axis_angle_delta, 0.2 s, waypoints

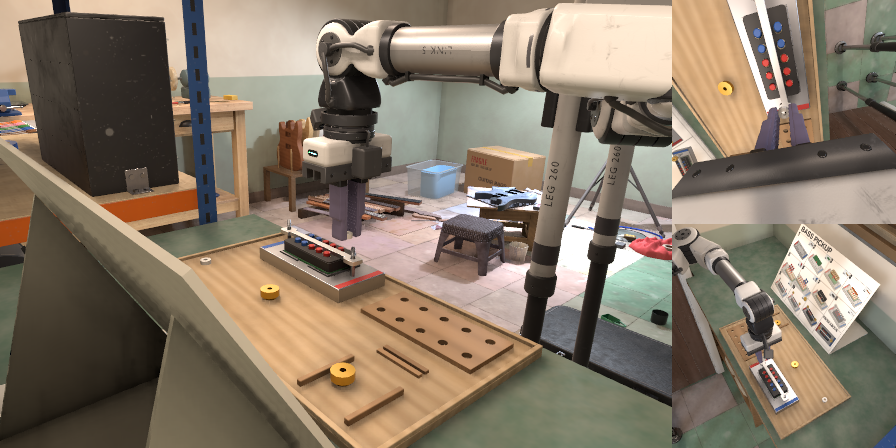R 611 -195 94, 0 -1 -100, -100 2 0, 15. Camera 1039 274 316, -62 -71 -32, -76 65 1

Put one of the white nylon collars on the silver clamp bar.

position: -0.1 1.2 -0.5; rotation: 0.88 0.48 0.00 0.3; gripper: 0.0
